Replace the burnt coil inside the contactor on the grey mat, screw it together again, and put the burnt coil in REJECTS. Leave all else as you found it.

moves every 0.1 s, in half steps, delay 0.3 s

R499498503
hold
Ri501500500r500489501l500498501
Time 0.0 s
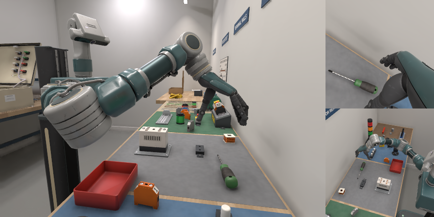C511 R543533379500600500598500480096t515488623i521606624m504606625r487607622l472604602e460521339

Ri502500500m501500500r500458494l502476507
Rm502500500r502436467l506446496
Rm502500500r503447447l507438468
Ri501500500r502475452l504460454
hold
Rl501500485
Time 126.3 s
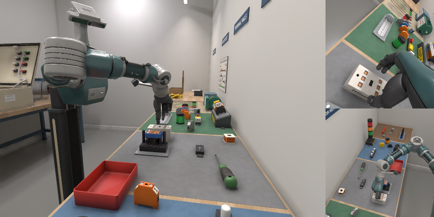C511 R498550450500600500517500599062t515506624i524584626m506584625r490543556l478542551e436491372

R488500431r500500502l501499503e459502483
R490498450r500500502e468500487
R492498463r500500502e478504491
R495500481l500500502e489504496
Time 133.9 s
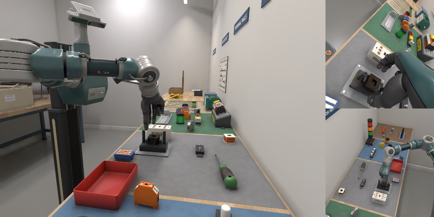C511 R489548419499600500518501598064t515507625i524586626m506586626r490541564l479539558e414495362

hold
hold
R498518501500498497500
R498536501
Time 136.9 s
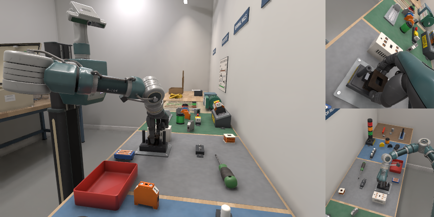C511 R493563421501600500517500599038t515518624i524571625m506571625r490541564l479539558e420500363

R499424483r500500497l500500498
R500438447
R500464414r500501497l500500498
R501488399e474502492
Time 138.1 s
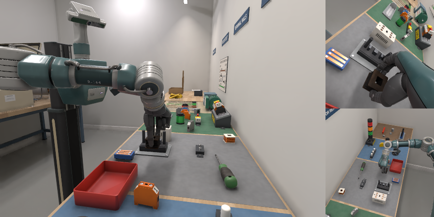C511 R494555390500600500517499599037t515518624i524571626m506571625r490542557l478541551e413499361

R500526503
R498518501
R497512502
hold
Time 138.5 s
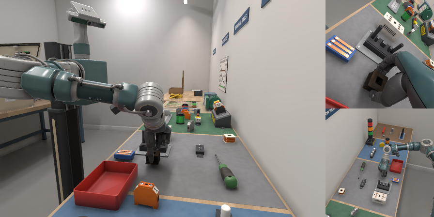C511 R494567390500600500517500599037t515518624i524571626m506571625r490542556l478541551e414503361

hold
hold
Rt500507499i500496499m500496499
Rt500499500i500499500m500499500
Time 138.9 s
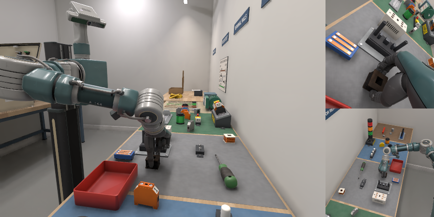C511 R494570390501600500517500599037t515518624i524571626m506571625r490542556l478541551e414504361

R500496503i500501500m500501500
R500488503t500499500i500502500m500502500
R500456503t500499500i500503500m500503500
R501424504500502500500t500498500i500503500m500503500
R515406514500516500500t500492500i500510500m500510500r500500503l500500502e497470500
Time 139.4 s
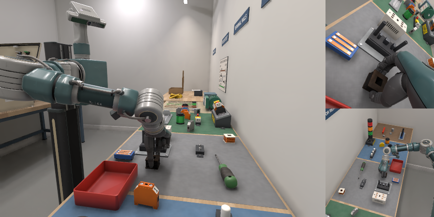C511 R494570390501600500517500599040t515516624i524571626m506571626r490542556l478541551e414503361

R533412527500532500500t500492500i500511500m500511500r500499504l500499503e504468502
R560436542500540500500t500495500r501497505l501498506e524468509
R577464555500542500500r500499506l501498505
R587484562500542500500l500500503
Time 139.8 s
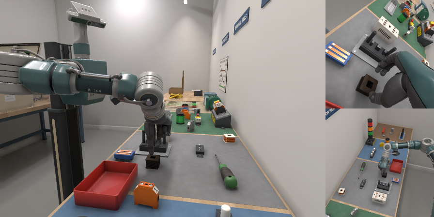C511 R495557391501600500521500598047t515514624i524576626m507576626r490542557l478541551e413500361

R588494563500542500500r500501503l500500502
R588498563499542498500r500500502l500500502
R590500565499542498500e568478536
R590500565499542498500r500500501e571472544
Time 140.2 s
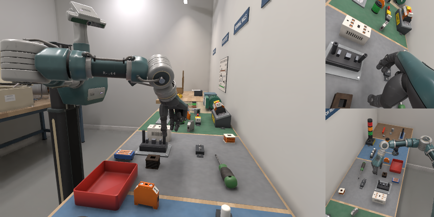C511 R510547400500600500549500587060t515509624i524585626m507585626r490540564l479539557e421494364

R590500565499542498500r500500501
R590500562499542498500
R590500562499542498500
R590500562499542498500e576474578
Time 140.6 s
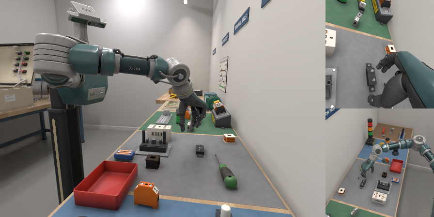C511 R528547413500600500572500569061t515509624i524585626m507585626r490540565l478539559e435490372

R588500563499542498500
R588502563499542498500
R588504563499542498500
R587512562497542500500
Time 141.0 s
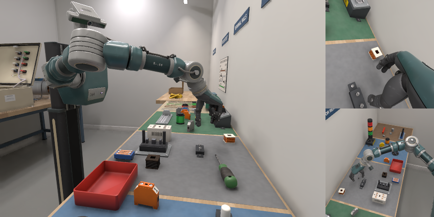C511 R547547426500600500589500545061t515509624i524585626m507585626r490540566l478539559e451485385

R581522557497540500500
R562536546499534498500
R540544530499528498500
R521544514499518498500
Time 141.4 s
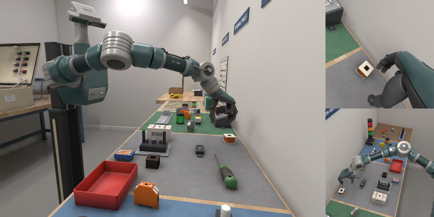C511 R566548438500600500599500517061t515509624i524585626m507585626r490540566l478539559e465484406

R506538508
R498522501
R497508502
hold
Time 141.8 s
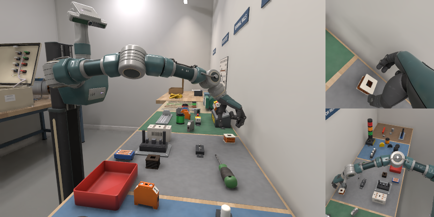C511 R576556445500600500600500497061t515509624i524585626m507585626r490540566l478539559e473492422

R497500502
hold
hold
R496500501
hold
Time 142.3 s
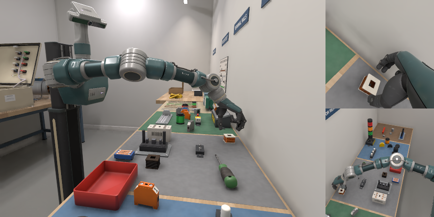C511 R576559445500600500600500497061t515509624i524585626m507585626r490540566l478539559e473493422

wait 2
R498516501500502500500t500501500i500501500m500499500
R500532500500504500500t500505500i500499500m500497499r500500499
R500542500t500502500m500497500r500499500
R502536499t500502500i500497500r500499500
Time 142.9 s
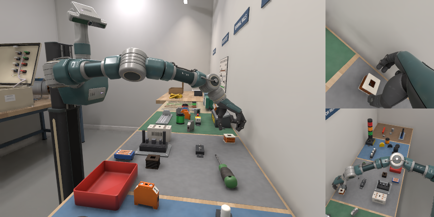C511 R576559445500600500600500497061t515509624i524585626m507585626r490540566l478539559e473493422

R500530500t500503500i500499500m500498500r500500501
R500522500t500508499i500497499m500496499r500501498l501500499
R498512501t500501500i500500499m500499500r500501500l501500501
R497504502t500498500i500499500m500501500
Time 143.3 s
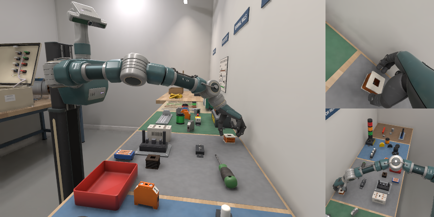C511 R576566444500600500600500495056t515512624i524584626m506582625r490540566l478539559e474498424

Rr500500501
hold
Rt500503500i500497500m500497500
Rt500505500i500495500m500495500
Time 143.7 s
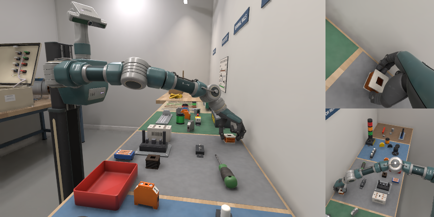C511 R577570444500600500600500495051t515515624i524582625m506580625r490540566l479539560e474501424

Rt500505500i500495500
Rt500504500i500495500m500495500
Rt500504500i500495500m500495500
Ri500494500m500495500
Rt500504500i500494500m500495500
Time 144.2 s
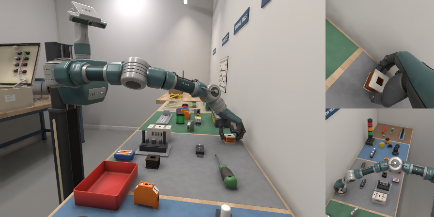C511 R577570444500600500600500495046t515516624i524578626m506577625r490540566l479539560e474501424

Rt500501500i500499500m500499500
Rt500506499i500498499m500498499r500500499l500500499
Rt501512498i499496499m500496499r500500497l500500497
R497492502t501514497i499494498m500495498
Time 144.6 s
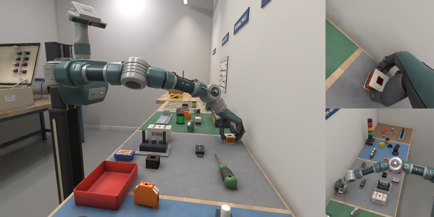C511 R577570444500600500600500495039t515518625i524572626m507572626r490540566l479539560e474501424

R497460502t501513498i499494499r500500497
R496422501500496500500t501513498i499493499m499493498r500500497l501500498
R486398498500482500500l501501498
R470400493500466500500r500500497l501501498
R444420485500456500500r500500497l500500498
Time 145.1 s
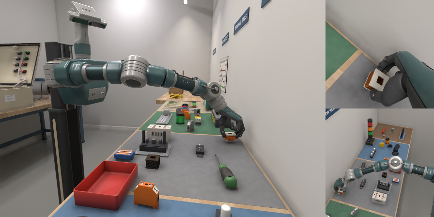C511 R577565444500600500600500495037t515520624i524573625m507573625r490540563l479539557e474499424

R417444477500452500500
R401468475502452499500r500501497l500500498e438478389
R393484475503454500500e434492397
R391494475501454502500e431504406
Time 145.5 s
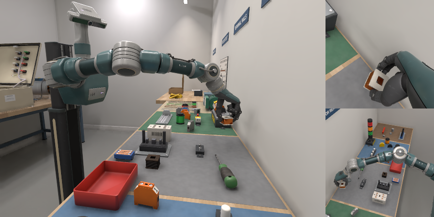C511 R569547442500600499598500519037t515520624i523572625m506572625r490540560l479540554e469489412

R392498474500452503500r499501498l500501498e434520417
R392498474500452503500e433524425
R392498474501454502500e435524434
R392498474501454502500t500513498r500502499l500501499e431524439
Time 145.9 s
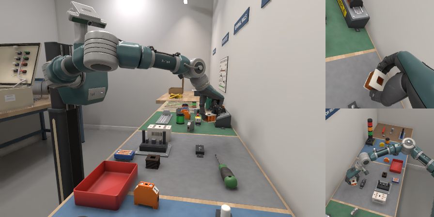C511 R550544437501600500589499546037t515520624i523572625m506572625r491541558l479540553e455485390

R392498474501452502500e432526446
R392500474501452502500e431526452
R392500474500454503500e434522460
R392502474500454503500e436518466
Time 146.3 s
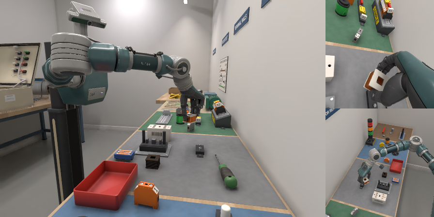C511 R526543430501600500566500576037t515520624i523572625m506572625r490543556l478542551e441489375

R396506476500454503500
R411520479501458502500
R432532484501464502500
R461542492501478504500
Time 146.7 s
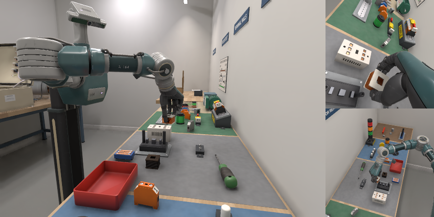C511 R504543424501600499537500593037t515520624i523572625m506572625r490543555l478542550e426493366

R484544499500492503500
R497540502
R497530502
R498514501
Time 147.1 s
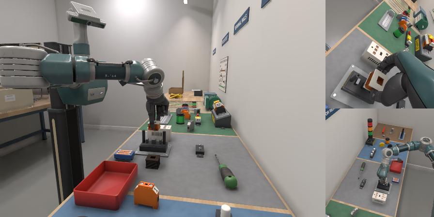C511 R493550421501600500518500598037t515520624i523572625m506572625r490543555l478542550e418498363

hold
R500498503
hold
hold
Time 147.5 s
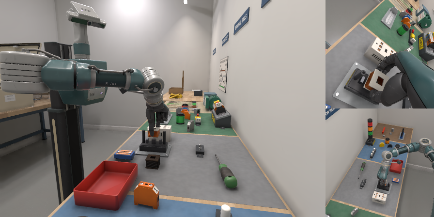C511 R493555421500600500518500598037t515520624i523572625m506572625r490543555l478542550e418500363

hold
hold
hold
R501498504
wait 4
R497502500
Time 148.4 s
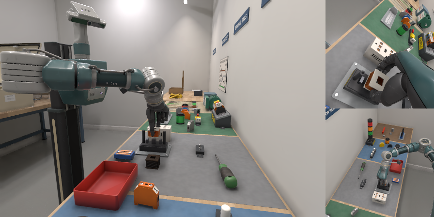C511 R493555421500600500518500598037t515520624i523572625m506572625r490543555l478542550e419500363

R497506500500498503500e500496500
R497510500
R498510501
R498512501
R498510501
R500510503
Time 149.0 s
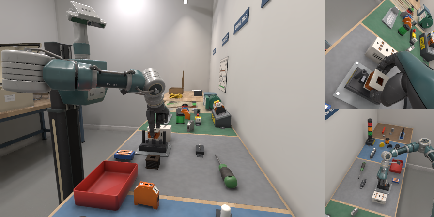C511 R493557421499600500517500599037t515520624i523572625m506572625r490543555l478542550e419500363

R500510503
R498512504
R497510502
R498510501
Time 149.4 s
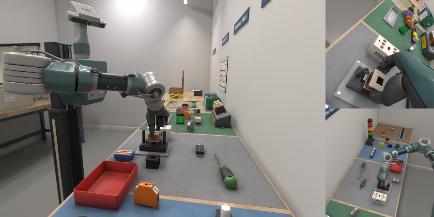C511 R493559421499600500517500599037t515520624i523572625m506572625r490543555l478542550e419501363

R500510503
R500510503
hold
hold
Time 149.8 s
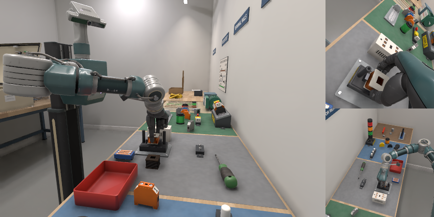C511 R493562421499600500517500599037t515520624i523572625m506572625r490543555l478542550e419502363

Rt500512498i500494499m500495499
R498498501t500505500i500498500m500498500
Rt500499500i500501500m500501500
R500490503
R500458503t500498500i500502500m500502500
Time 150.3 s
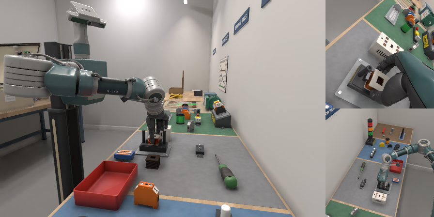C511 R493563421499600500517500599037t515520624i523572625m506572625r490543555l478542550e420503363

R494426499t500498500i500502500m500502500e490474497
R472424483t500496500i500505500m500504500e464472489
R445444464t501491500i500510500m500510500r500499502l500499501e437480483
R427470450i500510500m500510500r500498506l501498505
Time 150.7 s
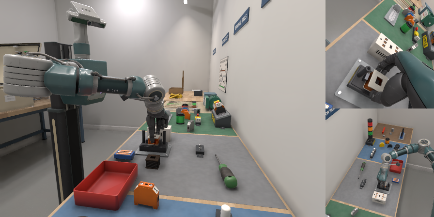C511 R493560421499600500517500599041t514518625i523574626m506574625r490543555l478542550e419502363

R420488445500500500500r500498505l501497505
R422508446500500500500r500498507l501498506
R431522452
R448534464r500499505l500500503
